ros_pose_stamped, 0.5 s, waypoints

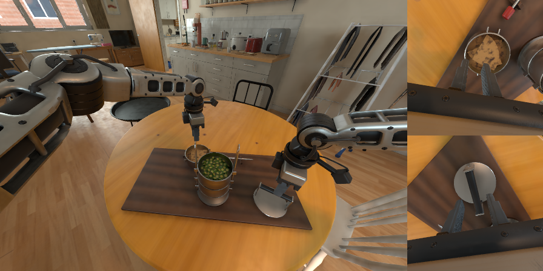R 374 -195 116, 0 0 -100, -91 41 0, 41. L 558 93 135, -1 0 -100, -92 -38 1, 24. Base. Camera 125 10 497, 77 9 -63, 11 -99 0
right_pose: {position: {x: 0.3741, y: -0.1948, z: 0.1163}, orientation: {x: -0.545, y: 0.839, z: 0.000, w: 0.000}}
right_gripper: {position: 0.0411}
left_pose: {position: {x: 0.5581, y: 0.0933, z: 0.1346}, orientation: {x: 0.832, y: -0.555, z: -0.004, w: 0.004}}
left_gripper: {position: 0.0241}
base: {forward: 0.0000, left: 0.0000, turn_left: 0.000}

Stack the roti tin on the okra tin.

right_pose: {position: {x: 0.3739, y: -0.1949, z: 0.1161}, orientation: {x: -0.545, y: 0.839, z: 0.000, w: 0.000}}
left_pose: {position: {x: 0.5769, y: 0.1044, z: 0.0994}, orientation: {x: 0.849, y: -0.529, z: 0.001, w: 0.001}}
